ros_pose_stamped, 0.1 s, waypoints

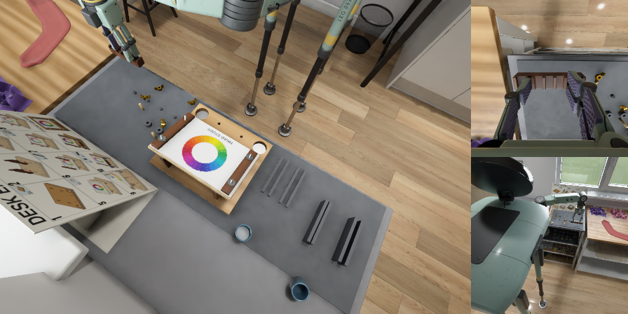R 716 -343 876, 0 1 -100, -5 100 1, 59. Base. Camera 990 241 1375, -34 -18 -92, -57 82 5
pose: {position: {x: 0.7160, y: -0.3431, z: 0.8756}, orientation: {x: 0.025, y: -1.000, z: -0.004, w: 0.002}}
gripper: {position: 0.0588}
base: {forward: 0.0000, left: 0.0000, turn_left: 0.000}

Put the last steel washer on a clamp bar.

pose: {position: {x: 0.7337, y: -0.3425, z: 0.8445}, orientation: {x: 0.019, y: -1.000, z: -0.004, w: -0.004}}
gripper: {position: 0.0499}
base: {forward: 0.0006, left: 0.0002, turn_left: 0.000}
